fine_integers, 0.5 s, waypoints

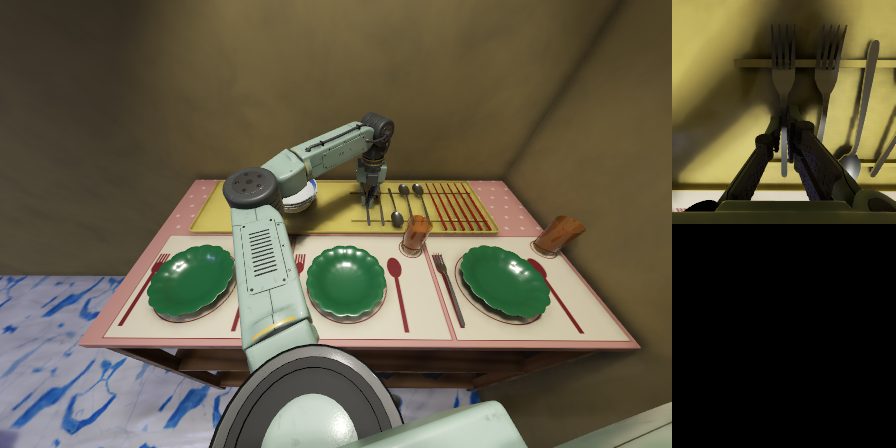R 767 -260 28, 0 0 -100, -25 -97 0, 7. Base. Head -14 47. Camera 233 -19 532, 66 -16 -73, -24 -97 0
76715,-26040,2832,-31152,3902,46,671,0,0,0,-2446,8211

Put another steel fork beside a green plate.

75259,-23615,6832,-31201,3917,-36,0,27,-4,1,-2459,8211
